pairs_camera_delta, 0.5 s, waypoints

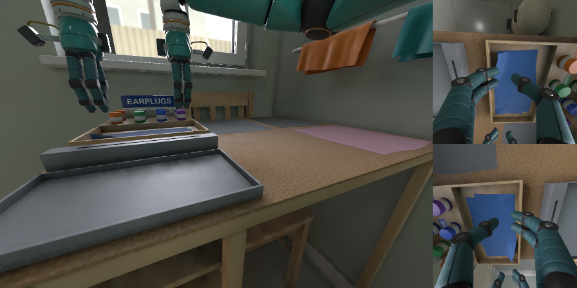R -93 -112 380, -3 93 36, 35 34 -87, 20, tips 0 -19 145, 12 18 147, -12 18 147. L -259 -90 321, -2 93 36, -35 -35 87, 20, tips 0 19 145, 12 -18 146, -12 -18 147. Base. Head -19 19. Camera 123, 0 -95 -32

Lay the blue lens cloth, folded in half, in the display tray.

R: position x=+0 y=-17 z=-4 rotation rx=-0.4 ry=+0.2 rz=-0.5 grip=+1 thumb thumb_x=+0 thumb_y=-1 thumb_z=+0 index index_x=+0 index_y=+1 index_z=+0 middle middle_x=+0 middle_y=+1 middle_z=+0 | L: position x=+0 y=-17 z=-4 rotation rx=-0.9 ry=+0.1 rz=-0.4 grip=+1 thumb thumb_x=+0 thumb_y=+1 thumb_z=+0 index index_x=+0 index_y=+0 index_z=+0 middle middle_x=+0 middle_y=-1 middle_z=+0 | head pan=+0.1 tilt=+0.0
